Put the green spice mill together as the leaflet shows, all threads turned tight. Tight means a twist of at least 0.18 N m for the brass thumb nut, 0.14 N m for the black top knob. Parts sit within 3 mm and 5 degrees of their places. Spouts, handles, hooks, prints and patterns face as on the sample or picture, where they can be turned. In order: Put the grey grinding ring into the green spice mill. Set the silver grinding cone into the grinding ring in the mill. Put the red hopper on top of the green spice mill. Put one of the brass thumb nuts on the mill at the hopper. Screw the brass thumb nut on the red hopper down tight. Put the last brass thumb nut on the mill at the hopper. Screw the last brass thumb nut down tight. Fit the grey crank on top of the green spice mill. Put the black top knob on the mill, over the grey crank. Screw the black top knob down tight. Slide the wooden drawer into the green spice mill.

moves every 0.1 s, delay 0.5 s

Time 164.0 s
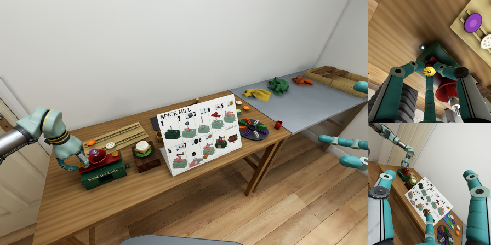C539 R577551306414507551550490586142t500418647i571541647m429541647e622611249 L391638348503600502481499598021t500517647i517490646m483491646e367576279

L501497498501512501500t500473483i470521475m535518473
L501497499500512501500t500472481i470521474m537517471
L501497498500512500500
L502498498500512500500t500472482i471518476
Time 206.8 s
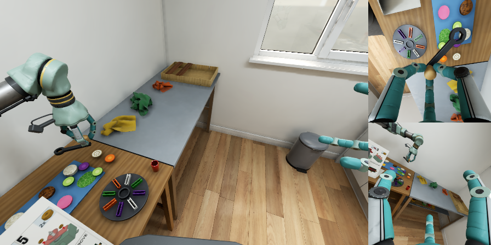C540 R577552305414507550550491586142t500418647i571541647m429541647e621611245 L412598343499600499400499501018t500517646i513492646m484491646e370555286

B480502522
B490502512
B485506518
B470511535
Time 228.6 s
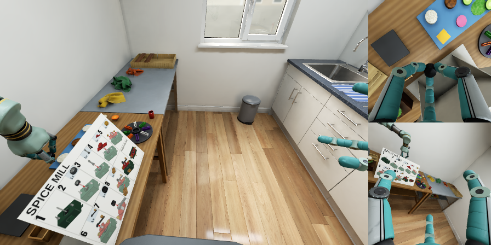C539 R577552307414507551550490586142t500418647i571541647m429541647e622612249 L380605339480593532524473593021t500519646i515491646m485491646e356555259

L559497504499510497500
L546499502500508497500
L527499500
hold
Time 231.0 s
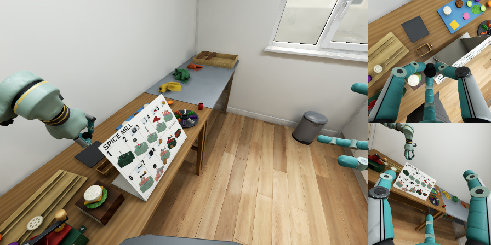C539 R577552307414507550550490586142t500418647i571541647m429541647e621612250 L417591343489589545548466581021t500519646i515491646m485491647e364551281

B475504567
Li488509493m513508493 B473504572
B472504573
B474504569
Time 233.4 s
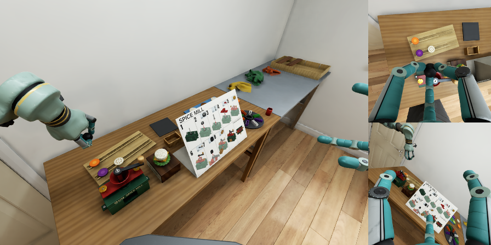C539 R577552307414507551550490586142t500418647i571541647m429541647e622612249 L420594342490589544550466580021t500519646i516492646m485491647e365553281

L516528493479504498500
L508519495489502499500
L503509496495501499500
hold
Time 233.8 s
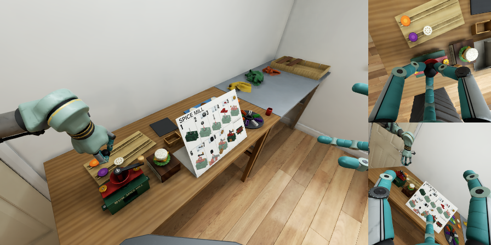C539 R577552307414507551550490586142t500418647i571541647m429541647e622612249 L433609336497598520557486581020t500519646i515491646m484491647e372557292

hold
hold
hold
L498501499
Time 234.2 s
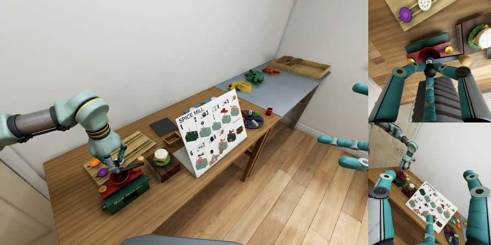C539 R577552306414507551550490586142t500418647i571541647m429541647e622612249 L437617333500600500560500580020t500519646i515491646m484491647e377561296

L496503499
L496505498
L497505498
L499505499
L499505499
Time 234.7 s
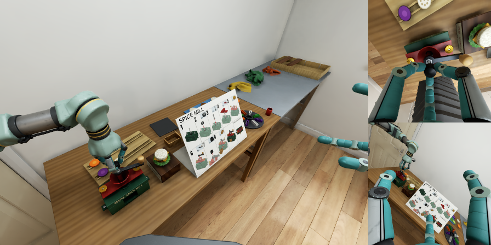C539 R577552306414507551550490586142t500418647i571541647m429541647e622612249 L437617333500600500561500580020t500519646i515491646m484491647e377561297

L500505500
L500506499
L500506499
L500506498
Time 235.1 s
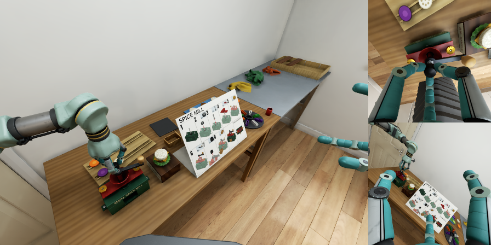C539 R577552306414507551550490586142t500418647i571541647m429541647e622612249 L436619333500600500560500580020t500519646i515491646m484491647e376562296

L500504499i488509493m513508493
hold
hold
L499499499
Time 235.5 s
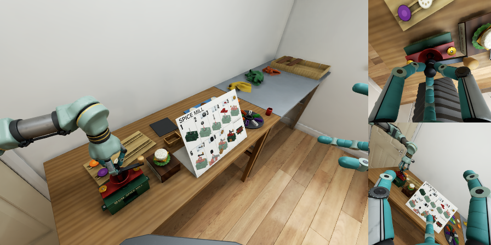C539 R577552306414507551550490586142t500418647i571541647m429541647e622612249 L436621333500600500560500580020t500519646i515491646m484491647e376563296

hold
hold
hold
Lt500492496i491506495m510506495
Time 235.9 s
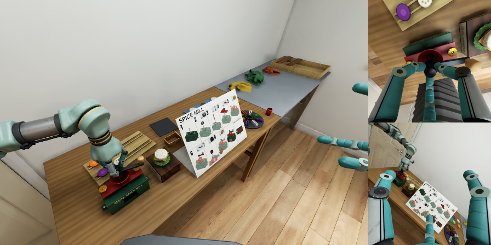C539 R577552306414507551550490586142t500418647i571541647m429541647e622612249 L436623333500600500560500580020t500519646i516492646m485491647e376564296

L499499498t500497499i497502499m503502499
L498500498501500499500t500501500i501500500m499500500
L498500497502500498500t500502500i502499500m498499500
L497501496503500497500t500503500i503498500m497498500
L497501495504500497500t500504500i504498500m497498500
L496501494505500497500t500512500i511493500m489493500
L496500494505500497500t500520499i515491500m485491500
L496500495505500496500
L496501495505500496500t500506500i508495500
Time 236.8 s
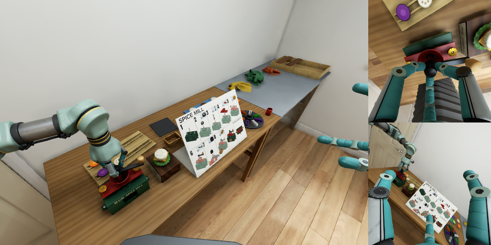C539 R577552306414507551550490586142t500418647i571541647m429541647e621612249 L436623333501600502560498580025t500522647i517491646m483491647e375564294

L497501495505500496500
L497500493505500496500
L501500486t500498500
L503500478t500499500
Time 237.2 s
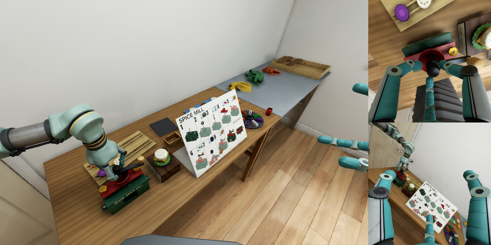C539 R577552306414507551550490586142t500418647i571541647m429541647e622612249 L435623331505600507560491579053t500538646i529484647m471484647e371565290

L499500473
L490499474500500500500
L480499483
L473499494t500494499
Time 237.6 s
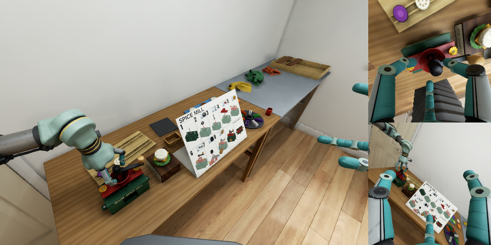C539 R577552306414507551550490586142t500418647i571541647m429541647e622612249 L434624330510599513560484579062t500540647i534481647m466481647e368566284

L473499509t500493499
L477499522
L493500527
L508500525t500501500
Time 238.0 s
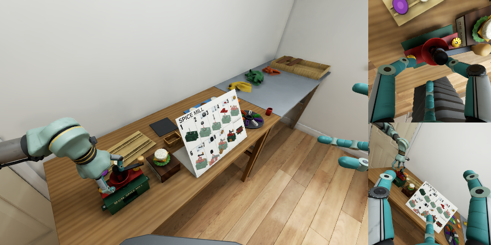C539 R577552306414507551550490586142t500418647i571541647m429541647e621612249 L433624322511599514560483578065t500544647i534481647m466481647e364566279

L521499514t500503501
L526498502
L523498488t500503501
L517498478t500502500
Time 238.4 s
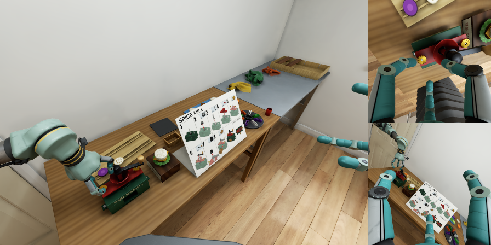C539 R577552307414507551550490586142t500418647i571541647m429541647e622612250 L426624325511599514560483578060t500536646i534481647m466481647e363565277

L503499473
L491499474t500498499
L479499484
L473499494t500495499
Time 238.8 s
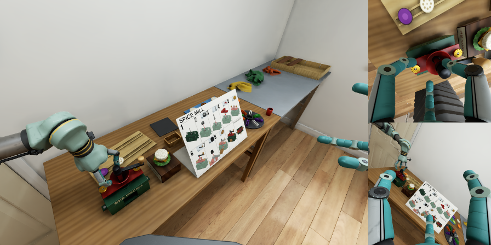C539 R577552306414507551550490586142t500418647i571541647m429541647e622612249 L432625330510599514559483579062t500539647i534481647m466481647e367566283

L473499509t500494499
L478499523
L493500527
L508500525
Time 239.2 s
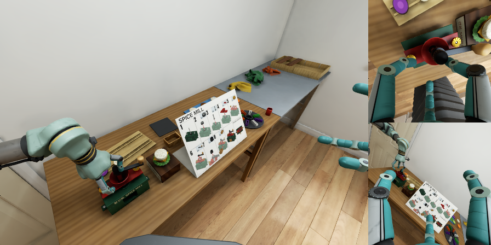C539 R577552306414507551550490586142t500418647i571541647m429541647e621612249 L433624322510599514560483578065t500544647i534481647m466481647e364566279

L520499514t500503501
L526498502
L524498488t500503501
L517499478
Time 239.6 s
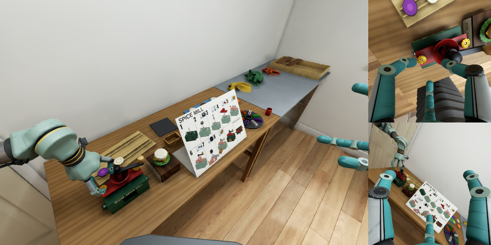C539 R577552307414507551550490586142t500418647i571541647m429541647e621612250 L426624324510599514560483578060t500536646i534481647m466481647e362565276

L503499473
L490499475
L479499484t500498499
L473499495t500496499
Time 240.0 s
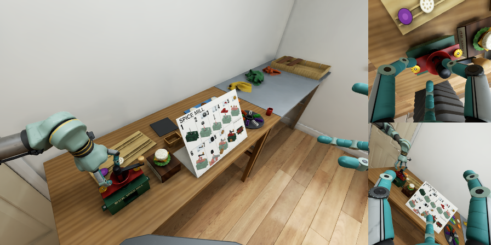C539 R577552306414507551550490586142t500418647i571541647m429541647e622612249 L432625330510599514559483579062t500539647i534481647m466481647e367567283

L474499510t500495499
L479499522
L494500527e506497513
L508500525t500503501e512502522
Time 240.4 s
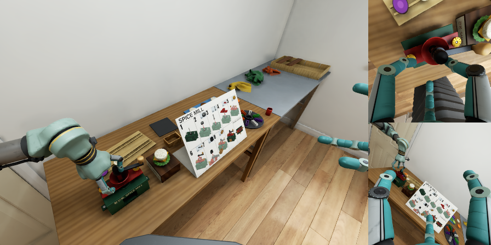C539 R577552306414507551550490586142t500418647i571541647m429541647e621612249 L433624322510599514560483578065t500543647i534481647m466481647e364566279

L520499515e514502525
L525498504t500504501e513504522
L520498498t500503500e509504515
hold
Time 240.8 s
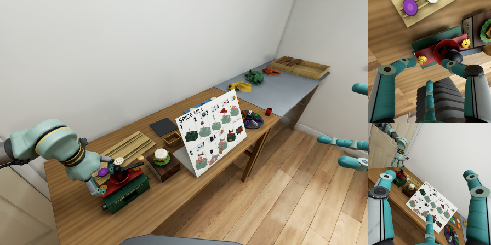C539 R577552307414507551550490586142t500418647i571541647m429541647e622612250 L426625324510599514560483578060t500536646i534481647m466481647e363565276

hold
Lt500499500
hold
L499499499
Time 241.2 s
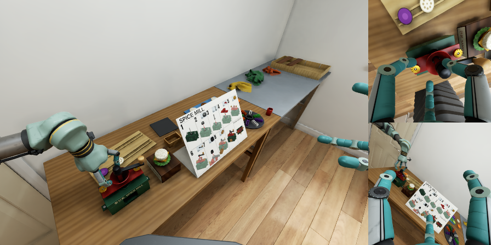C539 R577552306414507551550490586142t500418647i571541647m429541647e622612249 L432625330510599513560483579062t500539647i534481647m466481647e367566283

hold
L502498493
L506498485
L504499477
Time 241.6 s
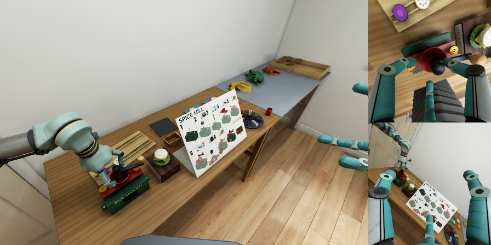C539 R577552306414507551550490586142t500418647i571541647m429541647e622612249 L433625330510599514560483578063t500540647i534481647m466481647e368566284

L496499474
L485499479
L475499488t500495499
L472499501t500494499
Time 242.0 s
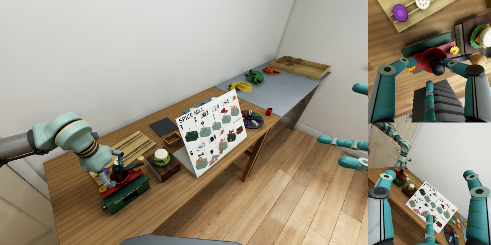C539 R577552306414507551550490586142t500418647i571541647m429541647e622612249 L434625329510599514560483578063t500540647i534481647m466481647e367566284

L474499516t500495499
L486500526
L501500527t500501500
L515499520t500502501
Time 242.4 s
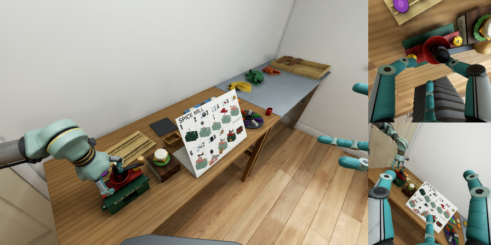C539 R577552306414507551550490586142t500418647i571541647m429541647e621612249 L432625321510599513560483578064t500543647i534481647m466481647e364565278

L524498508t500503501
L525498495
L521498482t500502500
L510498475
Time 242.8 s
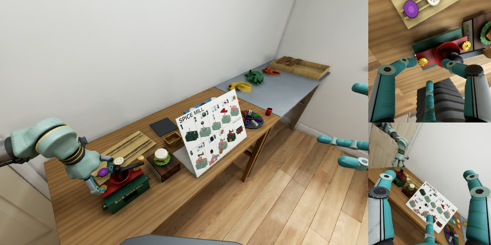C539 R577552307414507551550490586142t500418647i571541647m429541647e622612250 L426625325511599513560483578060t500536646i534481647m466481647e363565276

L497499473
L485499479
L475500489t500496499
L473499502t500494499
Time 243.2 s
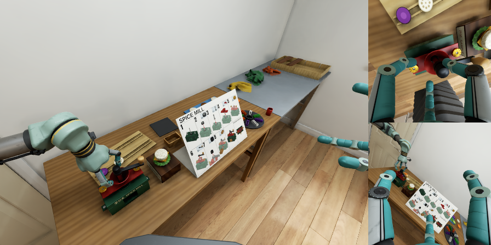C539 R577552306414507551550490586142t500418647i571541647m429541647e622612249 L433625329510599514559483579063t500540647i534481647m466481647e367567283

L474499516
L486500525
L500500527
L515499520t500503501
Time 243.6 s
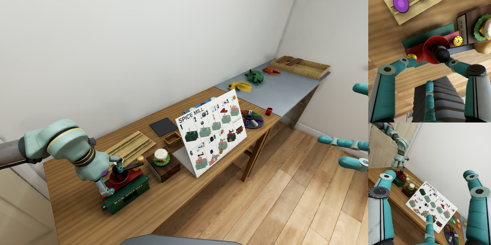C539 R577552306414507551550490586142t500418647i571541647m429541647e621612249 L432625321511599514560483578065t500543647i534481647m466481647e364566278

L524498509t500504501
L526498495t500503501
L521499482
L510499475
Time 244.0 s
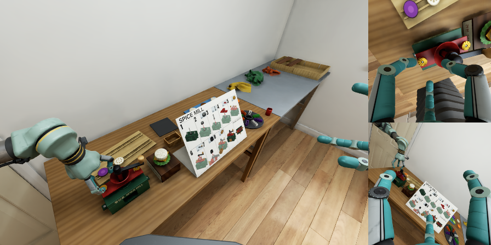C539 R577552307414507551550490586142t500418647i571541647m429541647e622612250 L426625326511599513560483578060t500535646i534481647m466481647e364565278

L496499473
L484499479
L475499489t500497499
L473499502
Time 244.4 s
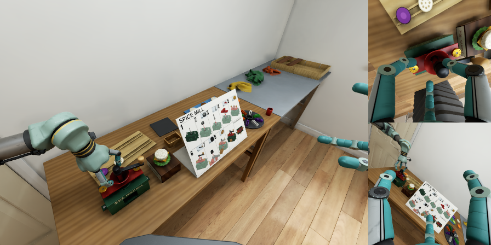C539 R577552306414507551550490586142t500418647i571541647m429541647e622612249 L433625329510599514559483579063t500540647i534481647m466481647e367567283

L475499517t500496499
L486499526
L500500528e509499518
L515499520t500503501e513501524
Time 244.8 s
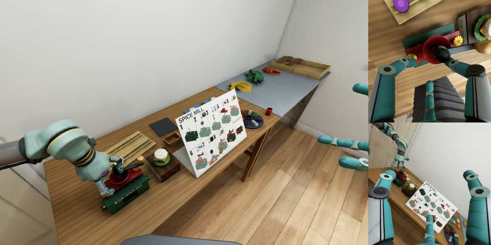C539 R577552306414507551550490586142t500418647i571541647m429541647e621612249 L432625321510599513560483578064t500542647i534481647m466481647e364566278

L524498509t500504501
L526497495t500504501
L521498483
L515498484498500502500
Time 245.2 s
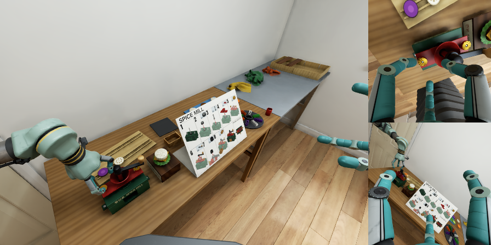C539 R577552307414507551550490586142t500418647i571541647m429541647e622612250 L426625326511599513560483578059t500535646i534481647m466481647e364565278

L511497498495500504500
L508496514491500507500
L503495524489500508500t500499500
L500495522490500507500
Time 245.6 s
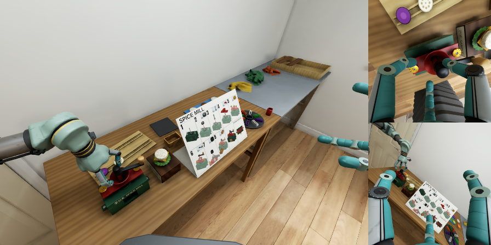C539 R577552306414507551550490586142t500418647i571541647m429541647e622612249 L433625329510599513559483579063t500540647i534481647m466481647e367566283

Lt500499500
L498497503498500502500
hold
hold
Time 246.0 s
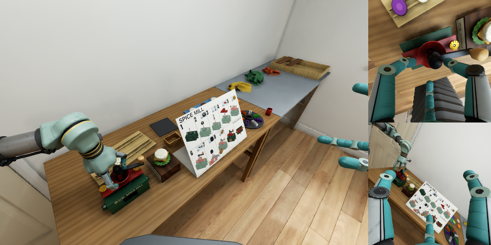C539 R577552307414507551550490586142t500418647i571541647m429541647e622612250 L437624330505600507560491579063t500541647i534481647m466481647e374566293

hold
L500499500500480500500t500491500i493504500m508504500
L501499500500460500500t500487500i489506500m511506500
L500499499500443500500t500487500m511506500
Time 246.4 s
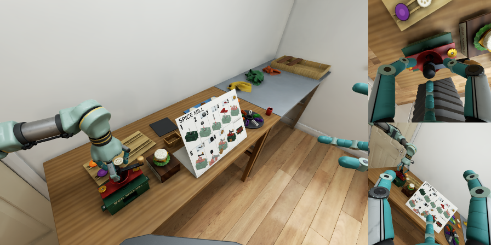C539 R577552306414507551550490586142t500418647i571541647m429541647e621612249 L436623333500600500560500580062t500540647i534481647m466481647e376564295

L500500498500440500500t500495498i494503498m506504498
L499499498500439500500t500485494i482510492m518510492
L500499499500439500500t500495499i496502499m505503499
L499499499500439500500t500490497i489506496m511507495
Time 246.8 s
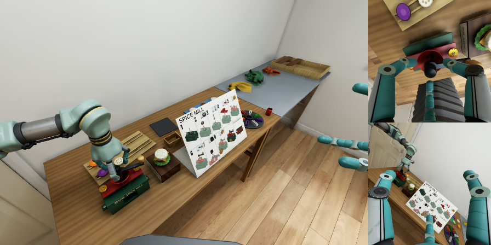C539 R577552306414507551550490586142t500418647i571541647m429541647e622612249 L436623334500600500551500586055t500535647i531482647m470482647e377565296

L500499500500439501500t500506503i505497504m495498503
L499499499500439501500t500507502i506496503m494498502
L500499499500439500500t500508503i507496504m493497503
L499499499501439500500t500502501i503498501m496499501
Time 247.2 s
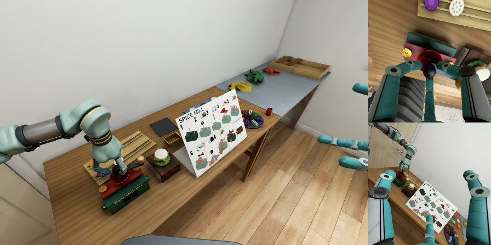C539 R577552306414507551550490586142t500418647i571541647m429541647e622612249 L436623333500600499483501599024t500520644i517490643m483490644e377569296

L500499499501439500500i500500499m499500500
L499499499500439500500i499501499m501500499e505511501
L500499498500443500500e503506501
L500499499500459500500m501500500
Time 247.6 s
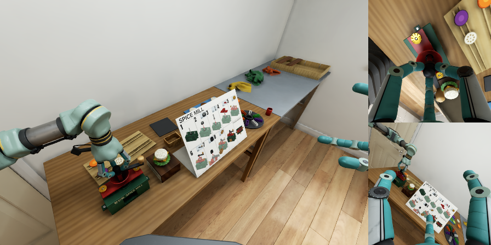C539 R577552306414507551550490586142t500418647i571541647m429541647e622612249 L436623333500600500422500562033t500525646i521488646m479488646e378574295

L500499499
hold
hold
hold
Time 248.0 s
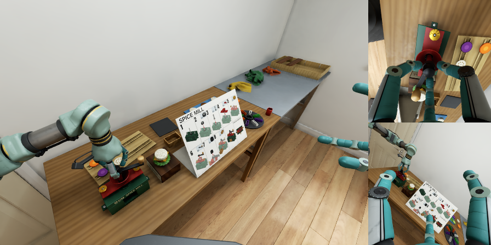C539 R577552306414507551550490586142t500418647i571541647m429541647e622612249 L436624333500600500400500494035t500526647i522487646m478487647e379578295

L499499499500501500500t500494499i496502500m504503500
L499499499500502500500
L500499499500502500500t500494500i496502500m505503500
L500499499500505500500t500495500i496502500m505503500
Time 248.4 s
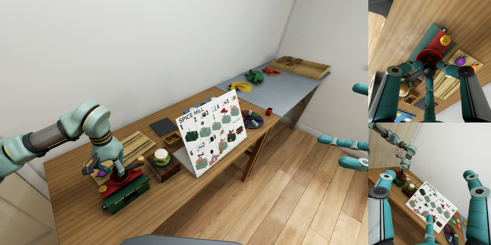C539 R577552306414507551550490586142t500418647i571541647m429541647e622612249 L436624333500600500405500468035t500525647i522488646m478487647e379578295

L500498499500518500500t500495500i496502500m505502500
L500498499500532500500t500501500i499500500m502501500
L500499499500543500500t500488494i486509492m515508491
L500499498500547500500t500477487i473517481m528515480
L499499498500548500500t500469480i465522470m537519469
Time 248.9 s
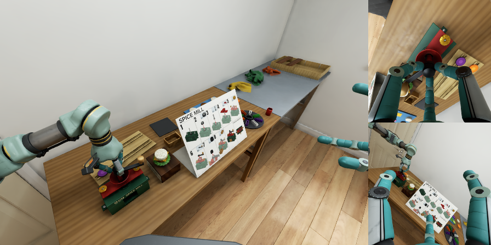C539 R577552306414507551550490586142t500418647i571541647m429541647e622612249 L436624333500600500405500469025t500520647i519489647m483490647e379578295

L499498498500548500500t500471481
L499498498500547500500m536517471
L500497498500547500500i467524472m537516471
L500497498500547500500t500473483
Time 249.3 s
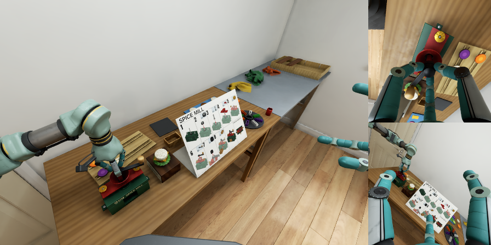C539 R577552306414507551550490586142t500418647i571541647m429541647e622612249 L436624333500600500400500506020t500517646i516490646m484493646e378575295

L499497498500548500500
L499497498500548500500
L499497498500548500500i468525471m537514470
L499497498500547500500
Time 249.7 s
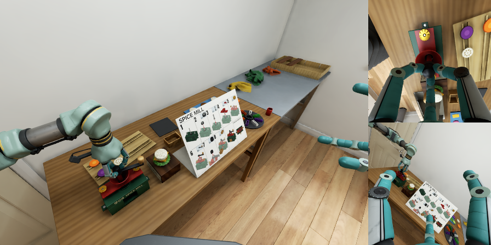C539 R577552306414507551550490586142t500418647i571541647m429541647e622612249 L436624333500600500419500559018t500515645i515488645m484494646e377571295

L498497498500547500500
L498497498500547500500
L498497498500548500500
L497497499500548500500m538514471
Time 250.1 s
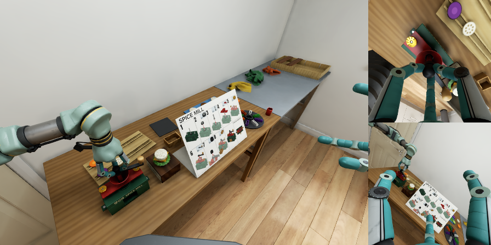C539 R577552306414507551550490586142t500418647i571541647m429541647e621612249 L436624333500600500464500593018t500516645i515489646m484494646e377567296

L497497499500548500500
L497497499500547500500
L497497499500547500500
L497497500500547500500
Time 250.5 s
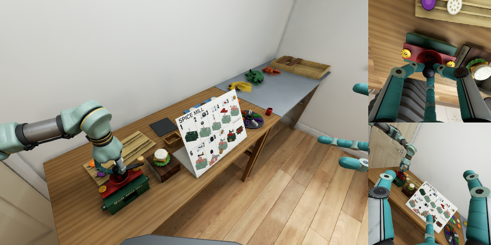C539 R577552306414507551550490586142t500418647i571541647m429541647e621612249 L436624333500600500520500598018t500516645i515490646m485494646e376564296

L497497500500547500500i468525471m538513471
L497497500500547500500
L497497500500548500500
L497497501500548500500
